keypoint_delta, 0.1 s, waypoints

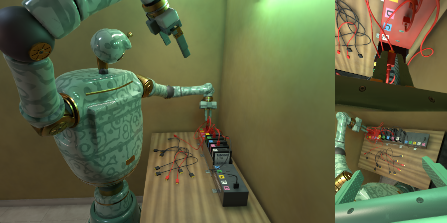R 26 9 627, 39 78 49, 46 29 -84, 110. L 267 496 1196, -4 90 -43, 100 6 3, 15. Base. Camera 700, -1 34 94, 100 2 0

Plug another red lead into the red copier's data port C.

R500501500499499500500499501 L501523498495494491525498492 B500500500
